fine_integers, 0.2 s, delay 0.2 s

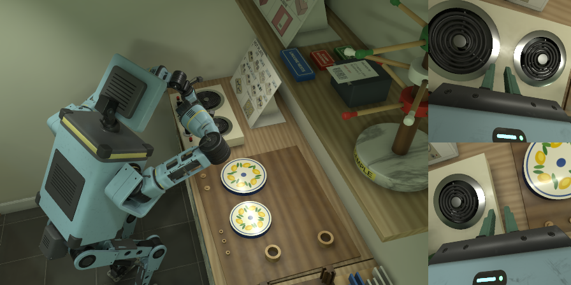R 533 -155 117, 40 -22 -89, -49 -87 0, 20. L 646 43 114, 39 -22 -89, -49 -87 0, 20. Base. Camera -313 -1215 1420, 45 55 -70, 74 -67 -6
53327,-15533,11652,28458,-7525,6901,2046,64556,4332,11440,28527,-7447,6761,2045,0,0,0

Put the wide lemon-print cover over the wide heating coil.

53255,-15766,11653,28485,-7554,6903,2046,64421,4084,11540,28527,-7447,6761,2045,-1418,-2859,-1781
